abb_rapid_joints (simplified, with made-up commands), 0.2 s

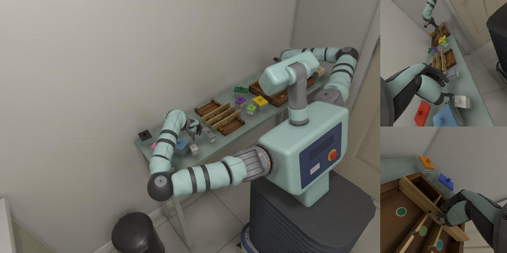R joints 85 94 -81 95 97 -107 148, 517 -549 65, 4 -4 -100, 3 -100 5, 0, tips 13 33 104, 18 45 105, 5 45 104. L joints 52 94 -23 125 137 -73 -3, 426 236 142, 0 0 -100, -36 93 0, 26, tips 12 -20 105, 20 -59 105, 5 -58 106. Torso joints 153. Base. Camera -304 648 978, 65 -35 -68, -57 -81 -13
T_ROB_R: MoveAbsJ [85.4,94.2,-81.1,95.3,96.8,-106.7,148.0], v10, fine, tool0;
T_ROB_R: g_MoveTo 0.0;
T_ROB_R: Set_thumb [12.6,33.4,103.7];
T_ROB_R: Set_index [18.1,44.8,105.4];
T_ROB_R: Set_middle [5.0,44.9,104.4];
T_ROB_L: MoveAbsJ [52.0,94.2,-22.6,124.8,136.8,-73.3,-2.5], v10, fine, tool0;
T_ROB_L: g_MoveTo 25.7;
T_ROB_L: Set_thumb [12.3,-20.1,104.6];
T_ROB_L: Set_index [20.1,-58.5,105.3];
T_ROB_L: Set_middle [4.9,-58.2,105.7];
Set_torso [153.2];
Set_base [0.0,0.0,0.0];

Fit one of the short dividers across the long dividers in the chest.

T_ROB_R: MoveAbsJ [84.0,93.5,-81.5,95.0,95.4,-104.8,148.1], v80, fine, tool0;
T_ROB_R: Set_thumb [16.6,64.4,85.7];
T_ROB_R: Set_index [15.1,26.8,96.4];
T_ROB_R: Set_middle [4.2,30.2,95.7];
T_ROB_L: MoveAbsJ [52.1,94.1,-22.7,124.8,136.8,-73.4,-2.4], v10, fine, tool0;
T_ROB_L: g_MoveTo 25.5;
T_ROB_L: Set_thumb [12.5,-20.5,104.6];
T_ROB_L: Set_index [20.0,-59.2,105.3];
T_ROB_L: Set_middle [4.9,-58.3,105.7];
Set_base [0.0,-0.1,0.0];
